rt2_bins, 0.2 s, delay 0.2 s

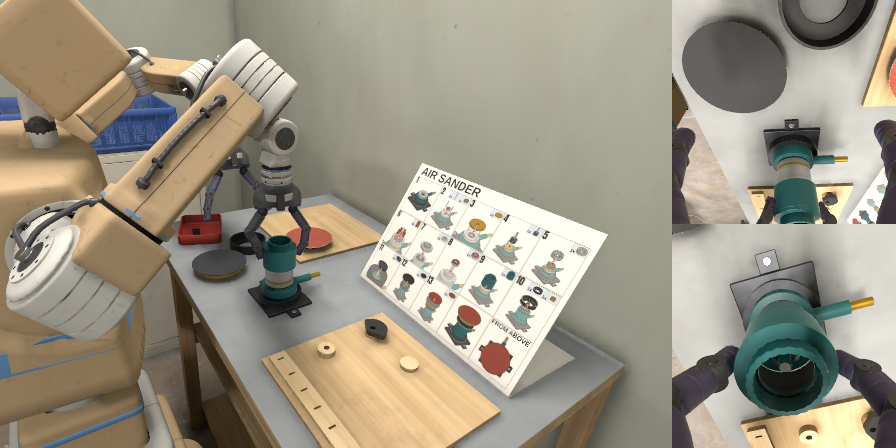R 390 -36 116, 1 -3 -100, 95 -30 2, 62, tips 0 -38 146, 0 40 146. L 381 155 136, 0 -34 -94, 100 -1 0, 126, tips 0 75 146, 0 -74 147. Base. Camera 39 -721 524, 53 74 -41, 83 -56 5

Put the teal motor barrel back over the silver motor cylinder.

0 128 128 127 128 128 128 160 128 128 128 128 128 128 128 128 128 128 128 128 0 128 128 128 128 128 128 128 128 128
